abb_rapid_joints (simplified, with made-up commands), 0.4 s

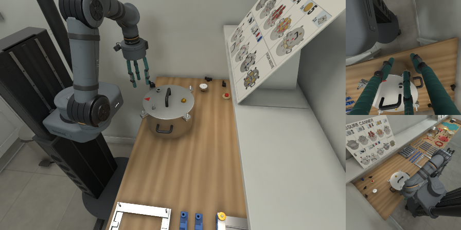R joints 24 -116 18 103 -20 70 33, 195 272 168, 0 -1 -100, -63 77 -1, 56. Torso joints 714. Base. Camera 626 -389 712, -26 65 -72, 94 34 -4
MoveAbsJ [24.5,-116.1,18.0,103.1,-19.5,69.7,33.2], v10, fine, tool0;
g_MoveTo 56.5;
Set_torso [714.2];
Set_base [0.0,0.0,0.0];

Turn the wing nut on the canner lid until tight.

MoveAbsJ [22.3,-109.0,20.9,98.4,-19.9,71.5,27.4], v100, fine, tool0;
g_MoveTo 56.4;
